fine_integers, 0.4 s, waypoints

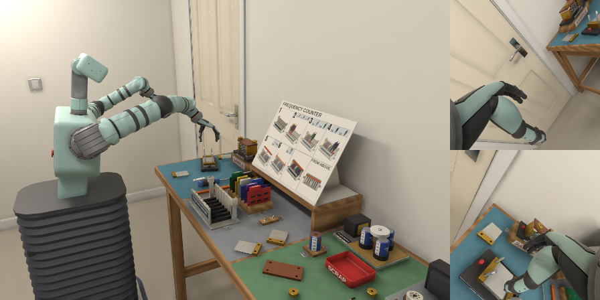R 630 64 134, -2 -4 -100, 95 -33 0, 66, tips 13 0 104, 18 79 106, 3 78 105. L 504 528 193, 0 0 -100, -99 16 0, 66, tips 13 0 105, 18 -79 105, 3 -79 105. Base. Camera 47 -1482 658, 38 87 -33, 91 -41 -2
62978,6416,13394,25348,18089,-602,6616,1262,-12,10428,1754,7879,10563,331,7849,10537,50386,52784,19296,-20325,23955,-54,6613,1259,-9,10465,1770,-7877,10540,339,-7888,10508,0,0,0

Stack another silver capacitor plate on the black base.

61819,-8160,14770,26256,16951,-485,6606,1266,8,10430,1748,7874,10565,337,7861,10533,50439,52652,19329,-20322,23948,-42,6643,1262,22,10462,1766,-7897,10537,335,-7911,10507,-7,24,2
